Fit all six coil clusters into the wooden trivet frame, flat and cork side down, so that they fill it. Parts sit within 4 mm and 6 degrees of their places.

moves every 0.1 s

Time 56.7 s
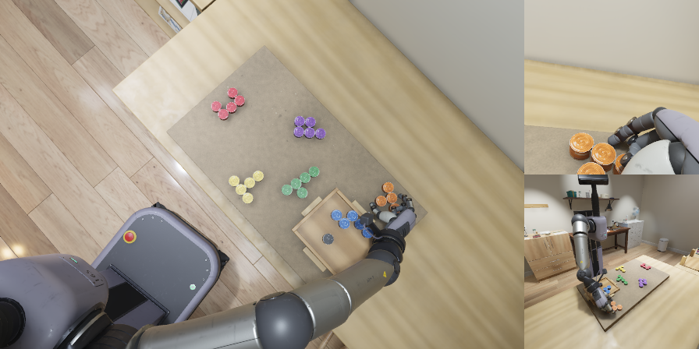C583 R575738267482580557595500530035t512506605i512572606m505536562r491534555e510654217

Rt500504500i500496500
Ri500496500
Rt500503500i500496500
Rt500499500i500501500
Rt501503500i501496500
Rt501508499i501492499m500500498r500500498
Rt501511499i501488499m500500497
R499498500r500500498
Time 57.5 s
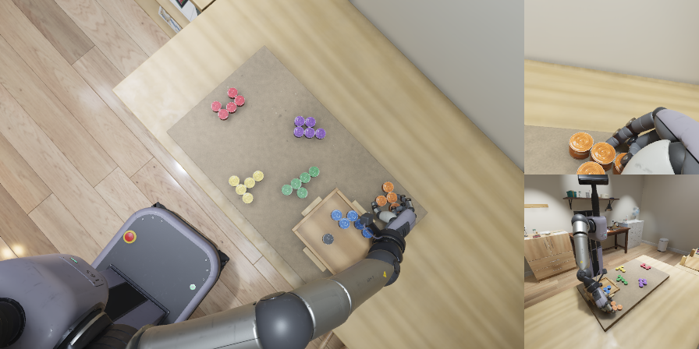C583 R575738267482580557595500530030t513509604i513567605m505536561r491534554e510654217

R499496500t501513499i501488499m500500497r500500498
R499493500m500500497r500500498
R499488500i501488498r500500498
R498484499501501500500m500500497r500500498
R496481497502503499500
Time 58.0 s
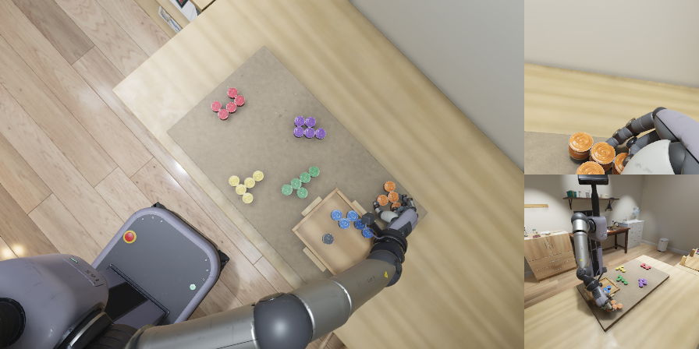C583 R575735267482580557595500530029t513510605i513567605m505536556r491534551e509651217

R493480495503507498500m500500497r500501498
R488481492505511496500
R482483489506515495500
R479487487506518494500m500501499r500501498
R478489485506520494500
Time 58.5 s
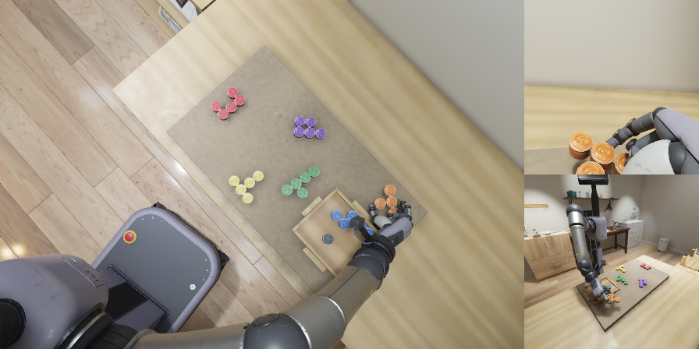C583 R571727264496576565599493514029t513510605i513567605m505536554r491535549e506640212

R479491484505522493500
R479492483504523494500
R479494482503524495500
R479496483502524497500
R478499483500524499500
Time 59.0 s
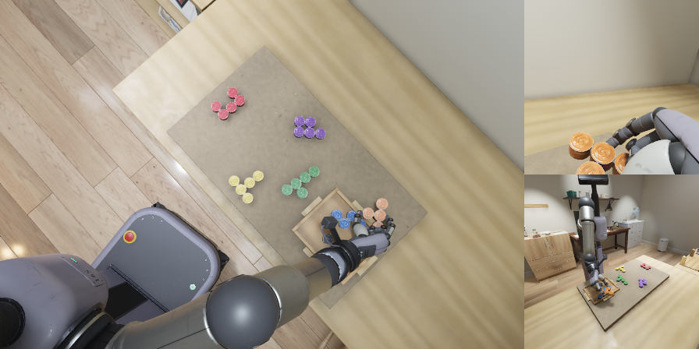C583 R563724257524571566597485480029t513510605i513567605m505537553r491536547e496633226

R478501484499523501500
R478503485499523503500
R479505486499523506500
R480507486499522508500
R481509487499521509500
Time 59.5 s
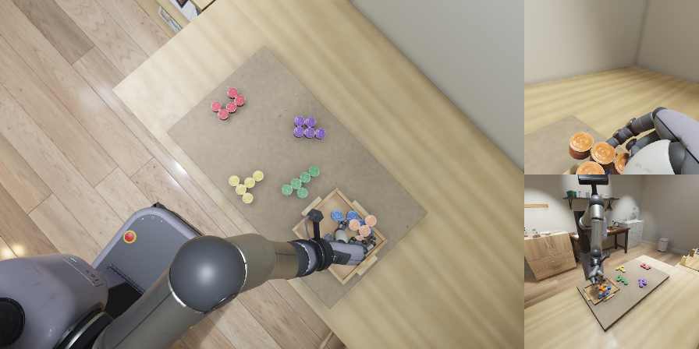C583 R555726250541574553585490449029t513510605i513567605m505537553r491536547e485631238

R483509488499520509500
R484508489500518509500
R487506492500514508500
R491504494500510506500
R495502497
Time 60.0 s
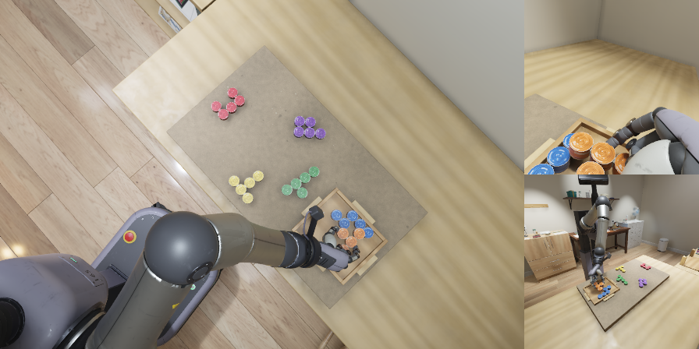C583 R549730245543580542571499430029t513510605i513567605m505537553r491536547e477632245

hold
hold
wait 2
R499501500501501500500
R499503499501502499500e499505504
R499505499
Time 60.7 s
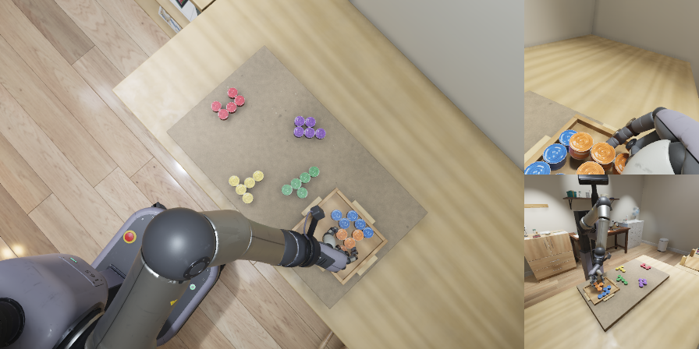C583 R549731245543580542569500428029t513510605i513567605m505537553r491536547e476632246

R499505499
R499505500
R499506500
R499506500t500513499m500501500r500501499
R499506500
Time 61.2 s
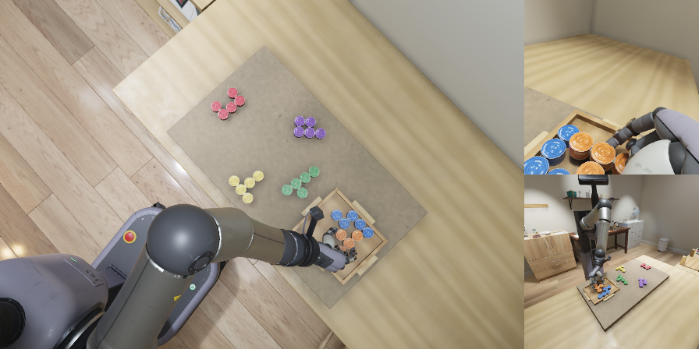C583 R549734244544580541569500427030t513510605i513567605m505537553r491536547e477635247

R499506500
R499505500
R499504500
R498503501
hold
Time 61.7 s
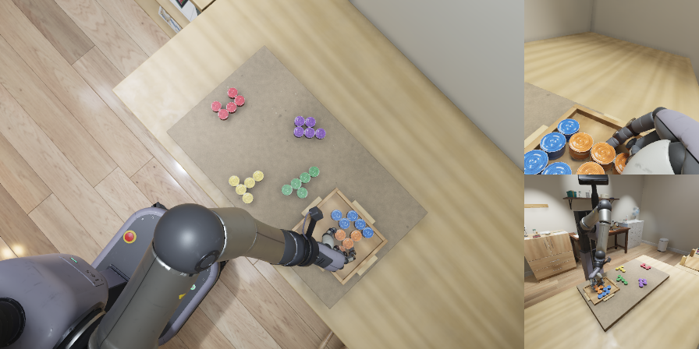C583 R549736244544580541569500427030t512510605i513567605m505538553r491537546e479637247

R497500502
R496499503
R496499503500499500500
R496499503
R496499503
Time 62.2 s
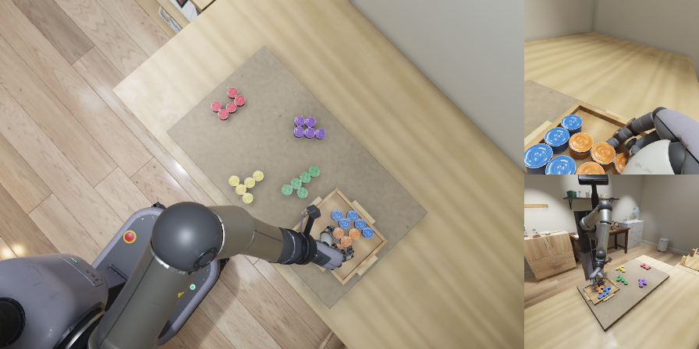C583 R548736245544580542569500428030t512510605i513567605m505538553r491537546e478637248

R496500503500499500500
R496499503
R497499502
R498499502
hold
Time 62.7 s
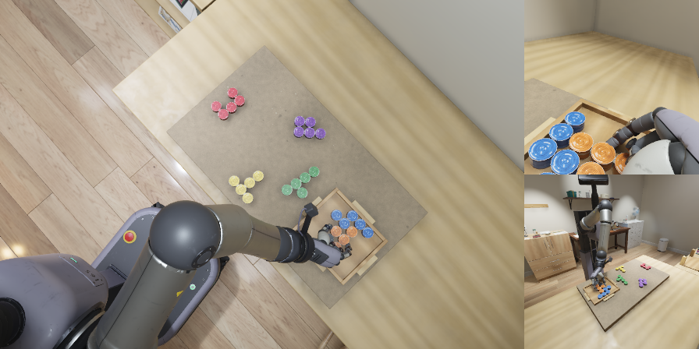C583 R547736246543580542570500428030t512510605i513567605m505538553r491537546e477637248

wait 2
Rt501506500i501494500
Rt500499500i500499500
Rt500498500i500501500
Rt500497500i500502500
Rt500496500i500504500
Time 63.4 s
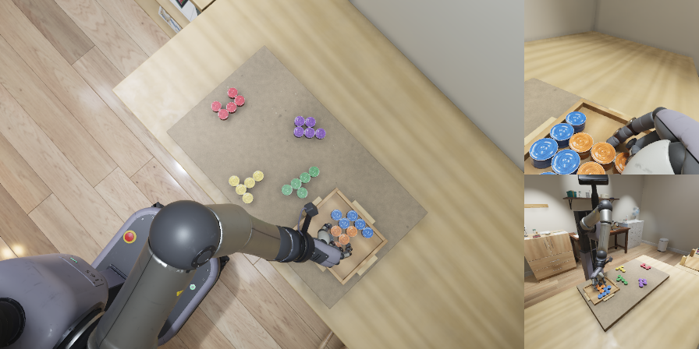C583 R547736247543580542570500428033t512508605i513569605m505538553r491537546e477637249

Rt500497500i500503500
Rm500500501r500499501
Rt501500500i500501500m500499504r500498505
R499497500m500498506r500498506
R499495500m500499506r500498506
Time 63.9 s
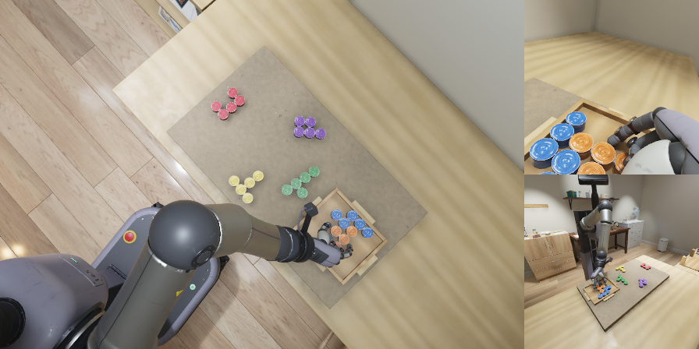C583 R546736247543580542570500428036t512506605i513572605m505537556r491535550e477637249

R499491500m500500505r500499504
R499488500m500500504r500500503
R498485501500498500500t500507500i500492500r500500502
R498485502499494499500t500510500i500489500
R498485504499489499500t500510500
